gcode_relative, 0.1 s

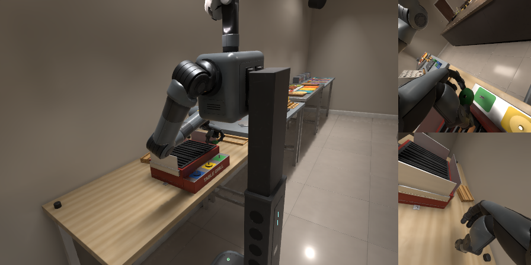R 506 -433 168, 0 0 -100, 58 81 0, 39, tips 16 19 124, 26 74 125, 6 75 125, -13 40 67. L 259 -185 172, 9 -4 -99, 40 92 0, 21, tips 17 -20 108, 26 -71 109, 6 -45 65, -13 -42 58. Base. Camera -381 810 656, 57 -75 -33, -81 -58 -6

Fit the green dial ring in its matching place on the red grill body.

T1 G91 G1 X0.0 Y0.0 Z0.0 A0.0 B0.0 C0.0 S39.6
T2 G91 G1 X-3.1 Y-5.7 Z-18.3 A0.0 B0.0 C0.0 S6.2
